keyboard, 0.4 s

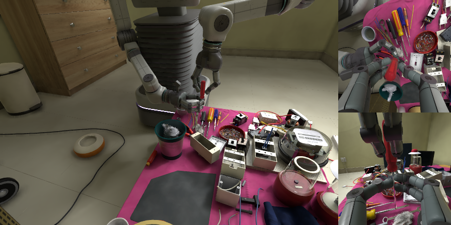R 127 356 598, 88 0 -48, -48 0 -88, 0, tips 0 -10 129, 12 6 130, -12 6 130. L 123 290 603, -9 99 6, 77 11 -63, 15, tips 0 16 145, 12 -16 146, -12 -16 147. Camera 750, -2 55 84, 100 4 0

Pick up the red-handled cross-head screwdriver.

L> x15 thumb 0 -2 0 index 0 3 1 middle 0 1 0
